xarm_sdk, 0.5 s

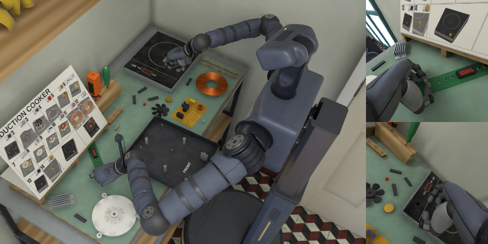R 549 -232 962, 0 0 -100, 99 13 0, 11, tips 17 28 107, 17 66 108, 6 44 74, -10 40 66, -21 39 60. L 561 317 834, 34 -24 -91, -55 -83 1, 3, tips 18 -34 106, 19 -58 108, 6 -45 63, -10 -42 56, -22 -42 51. Base. Camera -16 934 2253, 24 -57 -79, -87 -48 8
right.set_servo_cartesian([549.4, -232.2, 961.8, -179.9, -0.2, 97.3])
right.set_gripper_position(101)
right.move_thumb(17.4, 28.4, 106.8)
right.move_index(17.3, 66.1, 107.8)
right.move_middle(6.1, 43.5, 73.9)
right.move_ring(-10.1, 40.1, 65.7)
right.move_little(-21.1, 39.1, 59.5)
left.set_servo_cartesian([561.3, 317.1, 834.2, 179.5, -24.7, -33.3])
left.set_gripper_position(27)
left.move_thumb(17.6, -33.7, 106.3)
left.move_index(18.7, -58.1, 108.4)
left.move_middle(6.3, -45.4, 62.7)
left.move_ring(-10.5, -42.1, 56.4)
left.move_little(-22.0, -41.8, 51.2)
base.move(0.0, 0.0, 0.0)

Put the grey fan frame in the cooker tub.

right.set_servo_cartesian([549.9, -232.3, 961.5, -179.9, -0.2, 97.3])
right.move_index(17.4, 66.6, 107.8)
right.move_middle(6.5, 43.7, 74.5)
right.move_ring(-10.0, 40.1, 65.3)
right.move_little(-21.6, 38.8, 59.6)
left.set_servo_cartesian([572.8, 281.2, 833.1, 179.9, -24.9, -24.2])
left.set_gripper_position(0)
left.move_thumb(19.1, -48.5, 97.8)
left.move_index(21.3, -43.4, 98.6)
left.move_middle(6.3, -45.5, 62.6)
left.move_ring(-10.6, -42.2, 56.0)
left.move_little(-21.6, -41.9, 51.3)
